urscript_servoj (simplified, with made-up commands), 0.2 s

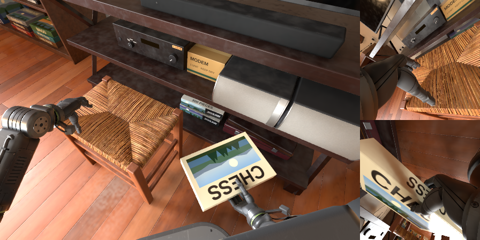R joints -44 27 -10 104 89 11 108, 298 -274 198, 98 16 10, 10 -5 -99, 34, tips 12 15 105, 17 62 105, 3 62 105, -10 62 102, -24 61 91. L joints 24 35 -23 101 39 -59 5, 584 207 385, 21 -9 -97, -90 36 -23, 81, tips 13 11 103, 18 -85 105, 3 -90 105, -11 -90 102, -24 -88 86. Torso joints 364. Camera 124 -18 886, 59 -14 -80, -24 -97 0
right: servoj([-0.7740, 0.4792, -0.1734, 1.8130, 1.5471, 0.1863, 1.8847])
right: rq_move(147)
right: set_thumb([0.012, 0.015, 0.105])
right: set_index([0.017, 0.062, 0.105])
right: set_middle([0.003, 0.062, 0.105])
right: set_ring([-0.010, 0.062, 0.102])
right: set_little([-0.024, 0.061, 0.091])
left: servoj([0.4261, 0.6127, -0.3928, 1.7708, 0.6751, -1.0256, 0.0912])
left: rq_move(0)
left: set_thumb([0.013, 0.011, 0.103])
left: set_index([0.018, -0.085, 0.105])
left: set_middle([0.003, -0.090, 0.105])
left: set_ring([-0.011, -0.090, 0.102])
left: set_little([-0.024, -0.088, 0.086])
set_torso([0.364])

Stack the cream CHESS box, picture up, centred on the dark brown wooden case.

right: servoj([-0.6392, 0.5228, -0.2042, 1.7509, 1.9946, 0.3189, 1.6329])
right: rq_move(194)
right: set_thumb([0.011, 0.047, 0.093])
right: set_index([0.017, 0.044, 0.100])
right: set_middle([0.003, 0.051, 0.102])
right: set_ring([-0.010, 0.057, 0.101])
right: set_little([-0.024, 0.058, 0.091])
left: servoj([0.4275, 0.6114, -0.3937, 1.7676, 0.6751, -1.0244, 0.0900])
left: set_thumb([0.012, 0.010, 0.103])
left: set_index([0.019, -0.089, 0.104])
